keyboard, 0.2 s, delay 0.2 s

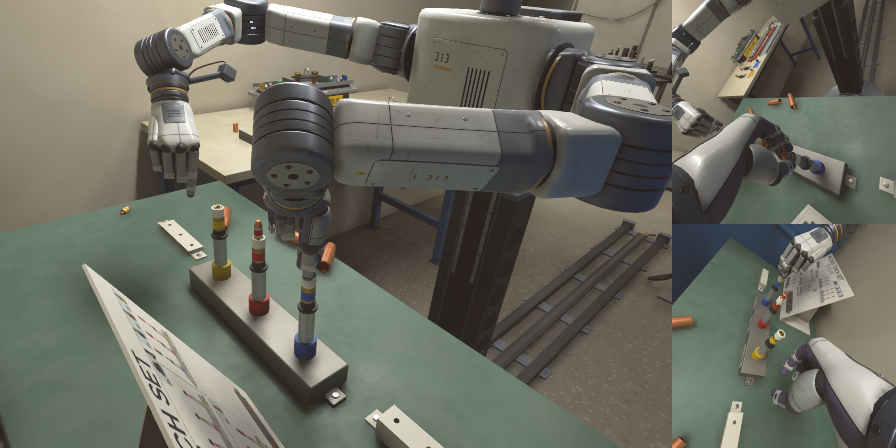R -229 330 715, 0 100 1, 36 1 -93, 12, tips 15 28 124, 15 66 126, 7 43 74, -10 41 66, -22 39 59. L -12 317 472, -1 100 0, -1 0 -100, 7, tips 16 -35 124, 24 -60 125, 6 -56 124, -10 -42 56, -22 -42 51. Base. Camera 502, 3 48 88, 100 -7 0

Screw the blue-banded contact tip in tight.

L> d1 w1 q22 z4 thumb 0 1 0 middle 0 -3 0 ring 0 1 2 little 0 1 2
